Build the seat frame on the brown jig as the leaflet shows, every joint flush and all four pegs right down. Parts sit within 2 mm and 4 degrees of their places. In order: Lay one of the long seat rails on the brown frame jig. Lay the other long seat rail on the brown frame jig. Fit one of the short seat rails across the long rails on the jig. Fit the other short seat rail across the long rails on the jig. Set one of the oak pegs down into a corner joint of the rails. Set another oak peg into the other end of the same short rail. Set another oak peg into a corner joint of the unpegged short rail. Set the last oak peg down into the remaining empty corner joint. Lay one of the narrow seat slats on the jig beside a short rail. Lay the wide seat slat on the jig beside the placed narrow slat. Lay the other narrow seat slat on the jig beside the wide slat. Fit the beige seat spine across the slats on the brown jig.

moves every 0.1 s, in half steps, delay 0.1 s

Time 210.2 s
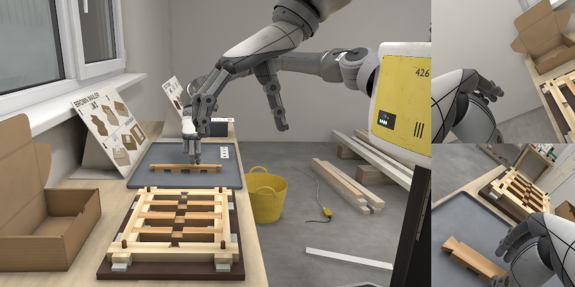C518 R483599514500600500500500400028t515528634i525573635m507573635r489543571e552516575 L509530366500600500598500521104t509510633i525388635m506387635r489387631e591488305

R502514499
R502528499
R502530499
R502522499
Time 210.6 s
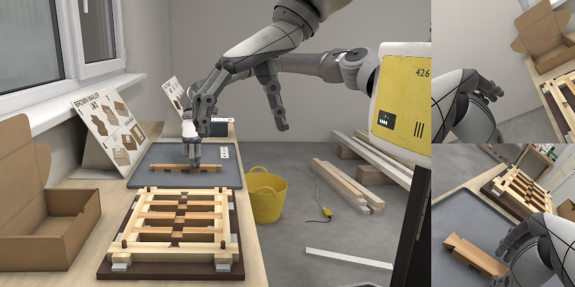C518 R483603514500600500500500400028t515528634i525573635m507573635r489543571e551518575 L509530366500600500598500521104t509510633i525388635m506387635r489387631e591488305

R502510499
hold
hold
Rt500501500i500499500m500498500
Rt501504501i500496500m500495500
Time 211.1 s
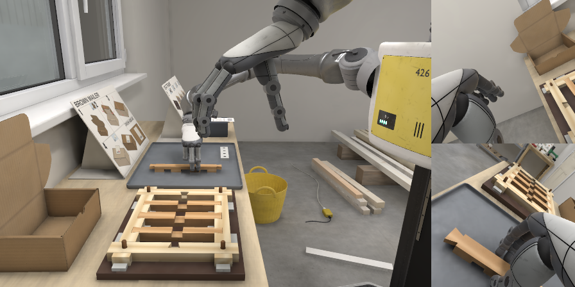C518 R483605514500600500500500400028t515528634i525573635m507572635r489543571e551520574 L509530366500600500598500521104t509510633i525388635m506387635r489387631e591488305

Ri500496500m500495500
Rt501504500i500495500m500495500
Rt500500499i500495500m500499500
Rt500502499i500499500m500498499
